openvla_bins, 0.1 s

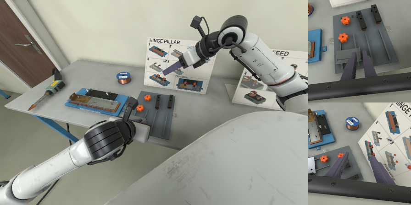R 80 -163 501, -51 11 85, 69 -54 48, 68. L -51 89 465, 19 5 98, 96 22 -20, 18. Base. Head -31 48. Camera 1327, 0 -67 -74

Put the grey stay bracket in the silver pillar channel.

128 128 128 128 128 128 135 128 129 133 128 128 128 36 128 128 128 128 128
